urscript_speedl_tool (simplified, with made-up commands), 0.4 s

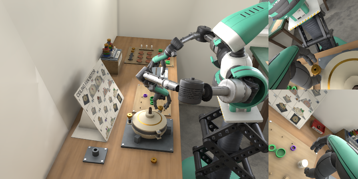R 167 775 1482, 0 100 -1, -100 0 10, 51, tips 15 14 124, 23 80 125, 6 80 125, -10 40 66, -22 39 60. L 170 822 1179, 0 100 -2, -98 -1 -21, 35, tips 15 -21 124, 24 -72 125, 6 -71 125, -10 -40 62, -21 -40 56. Base. Camera 926, 2 52 85, 100 -3 0

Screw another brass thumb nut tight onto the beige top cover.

right: speedl(in_tool([0.000, 0.000, 0.000, 0.00, 0.00, 0.00]), a=5)
right: rq_move(119)
right: set_thumb([0.000, 0.000, 0.000])
right: set_index([0.000, 0.000, 0.000])
right: set_middle([0.000, 0.000, 0.000])
right: set_ring([0.000, 0.000, 0.000])
right: set_little([0.000, 0.000, 0.000])
left: speedl(in_tool([0.002, -0.003, 0.001, 0.02, 0.02, -2.06]), a=5)
left: rq_move(164)
left: set_thumb([0.000, 0.000, 0.000])
left: set_index([0.000, 0.003, 0.000])
left: set_middle([0.000, 0.000, 0.000])
left: set_ring([0.000, 0.000, 0.006])
left: set_little([-0.001, -0.001, 0.006])
set_base([0.000, 0.000, 0.000])
